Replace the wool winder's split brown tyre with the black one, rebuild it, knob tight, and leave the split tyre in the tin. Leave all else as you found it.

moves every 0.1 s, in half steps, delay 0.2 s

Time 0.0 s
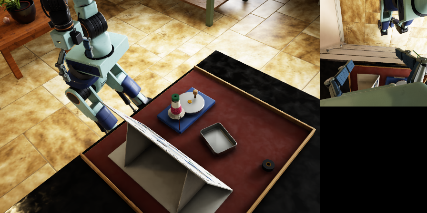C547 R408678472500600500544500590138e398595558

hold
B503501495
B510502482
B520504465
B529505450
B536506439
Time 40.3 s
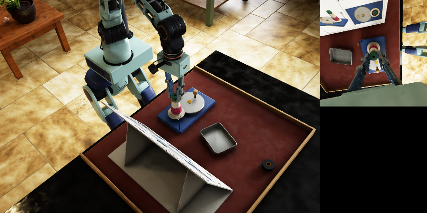C547 R498694445499600500408499539027e448601512

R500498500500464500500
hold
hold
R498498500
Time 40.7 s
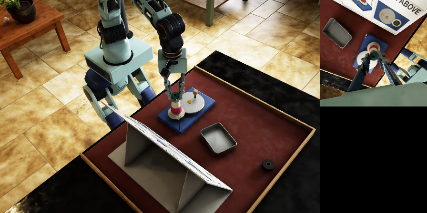C547 R498693445500600500400500505027e447601512

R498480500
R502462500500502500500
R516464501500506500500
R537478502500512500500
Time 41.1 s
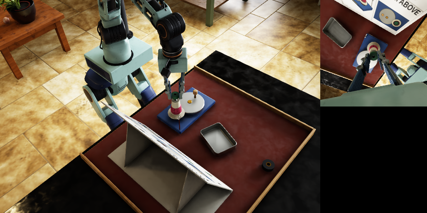C547 R498690445500600500400500505027e446600513

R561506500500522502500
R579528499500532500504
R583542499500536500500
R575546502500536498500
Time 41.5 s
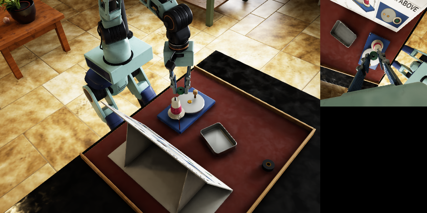C547 R510689445499600500402499521027e453603508

R569550501500536498500
R565554502500538498500
R563560500500538498500
R561566502500536498500
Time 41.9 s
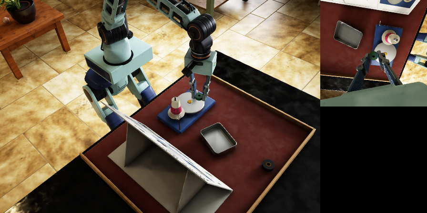C547 R526700445499600500412499548027e463610502

R557572501500534500500
R547576501498530500500
R528566499498518498500
R510550500500508498500
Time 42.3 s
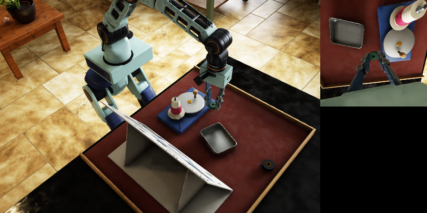C547 R537713445499600501425499567027e474618497

R500530500
R498518500
R498508500
R500506500500500500519
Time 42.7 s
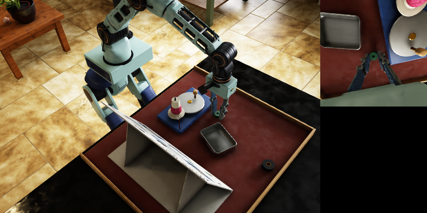C547 R539723445500600500430499571027e476621496

hold
hold
hold
hold
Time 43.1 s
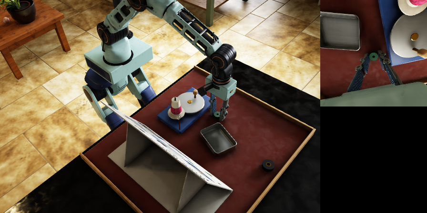C547 R539724445500600500430500571043e476621496

hold
R500478500
R498452500
R490428500
